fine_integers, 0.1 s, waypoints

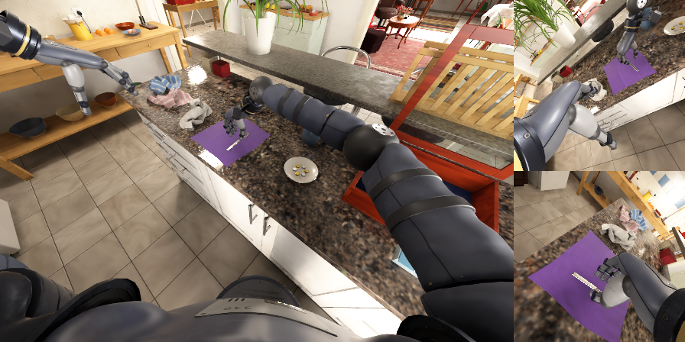R 636 140 52, 0 0 -100, 46 89 0, 27, tips 15 26 124, 21 68 125, 4 68 125, -13 68 122, -27 70 110. L 500 420 254, 0 0 -100, -85 52 0, 96, tips 15 12 123, 21 -106 124, 4 -106 125, -13 -107 122, -28 -104 102. Base. Head 6 52. Camera 125 8 485, 62 6 -78, 10 -100 0
63614,13972,5152,-7356,-30522,9,2715,1510,2589,12398,2135,6832,12535,411,6777,12520,-1250,6830,12166,-2714,7046,10956,49990,42029,25381,-15399,27363,-13,9600,1507,1198,12309,2107,-10566,12423,400,-10620,12530,-1252,-10689,12154,-2812,-10438,10221,0,0,0,998,9019

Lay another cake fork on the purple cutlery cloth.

63326,13563,8549,-7353,-30499,-16,2710,1523,2515,12406,2133,6839,12533,411,6766,12521,-1249,6693,12170,-2710,7065,10957,49949,41996,25436,-15397,27361,-7,9600,1507,1198,12309,2107,-10566,12423,400,-10620,12530,-1252,-10689,12155,-2812,-10438,10221,-1,0,7,979,9019
